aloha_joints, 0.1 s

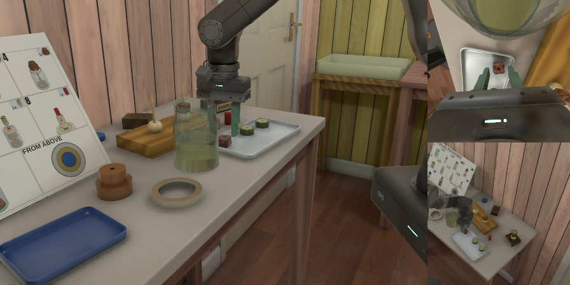R joints 17 37 91 0 52 -81, 494 -198 44, 0 0 -100, 90 -43 0, 41. Torso joints 435. Camera 551 628 340, -4 -93 -37, -100 5 -2
[0.289, 0.645, 1.589, -0.002, 0.908, -1.417, 0.37, 0.435]

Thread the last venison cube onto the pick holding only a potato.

[0.289, 0.668, 1.598, -0.002, 0.878, -1.425, 0.37, 0.435]
